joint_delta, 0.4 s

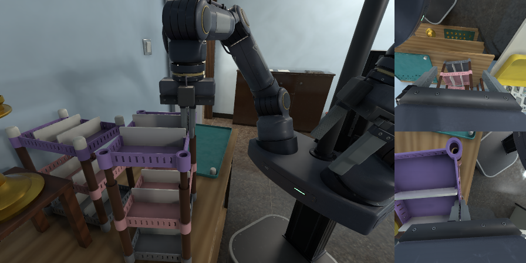R joints -15 39 21 67 -30 89 -21, 515 -51 1084, 0 -1 -100, -86 52 0, 2. L joints -10 -14 6 119 -6 60 -29, 337 157 1103, 29 -29 -91, 71 70 0, 110. Torso joints 500. Base. Camera 683 299 1273, -43 -79 -43, -88 48 0

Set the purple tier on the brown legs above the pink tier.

R503501497518496481505498 B500500500
